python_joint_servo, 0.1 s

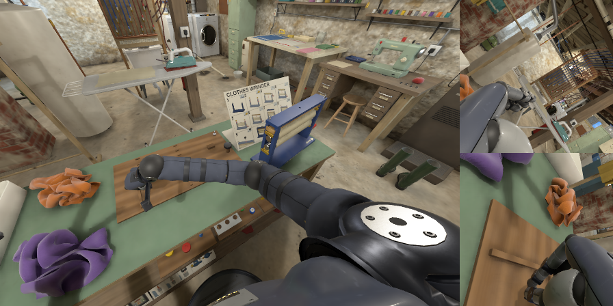R joints 55 6 -68 87 34 -64 -5, 557 120 55, 35 -12 -93, 35 94 1, 0, tips 14 37 125, 17 51 125, 6 45 63, -10 43 56, -22 42 51. L joints -22 14 42 138 81 -37 56, 414 341 290, 67 -72 17, -73 -68 -3, 96, tips 15 12 123, 21 -106 124, 4 -106 125, -13 -107 122, -28 -104 102. Torso joints 650. Base. Head -26 46. Camera 123 -35 582, 63 -30 -72, -43 -90 0
right.servo_j([0.961, 0.103, -1.192, 1.510, 0.596, -1.120, -0.082])
right.gripper.move(0.000)
right.move_thumb(0.014, 0.037, 0.125)
right.move_index(0.017, 0.051, 0.125)
right.move_middle(0.006, 0.045, 0.063)
right.move_ring(-0.010, 0.043, 0.056)
right.move_little(-0.022, 0.042, 0.051)
left.servo_j([-0.382, 0.243, 0.734, 2.417, 1.412, -0.646, 0.975])
left.gripper.move(0.096)
left.move_thumb(0.015, 0.012, 0.123)
left.move_index(0.021, -0.106, 0.124)
left.move_middle(0.004, -0.106, 0.125)
left.move_ring(-0.013, -0.107, 0.122)
left.move_little(-0.028, -0.104, 0.102)
torso.move(0.650)
base.move(0.000, 0.000, 0.000)
head.move(-0.450, 0.798)

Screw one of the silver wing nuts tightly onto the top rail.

right.servo_j([0.938, 0.082, -1.185, 1.532, 0.453, -1.213, 0.092])
right.move_thumb(0.016, 0.050, 0.122)
right.move_index(0.019, 0.040, 0.121)
right.move_ring(-0.010, 0.043, 0.055)
